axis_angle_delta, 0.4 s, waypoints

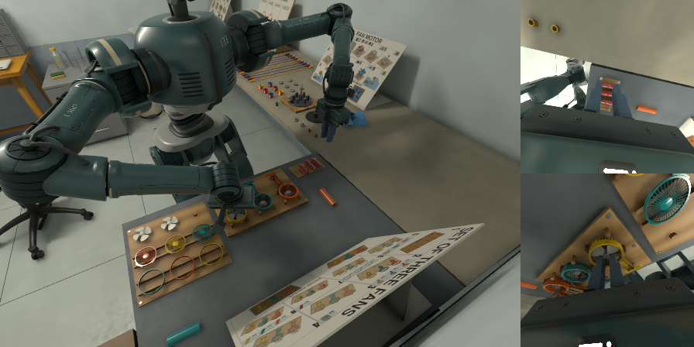R 357 -120 39, -27 27 -93, -69 -73 -1, 10. L 360 284 91, 0 -1 -100, 97 -25 0, 19. Base. Camera 730 -356 592, -54 48 -69, 67 74 -2

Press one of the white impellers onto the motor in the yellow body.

right position: -0.1 0.0 0.0; rotation: -0.99 0.10 0.04 0.3; gripper: 2.0
left position: 0.0 0.0 0.0
base: 0.0 0.0 0.0
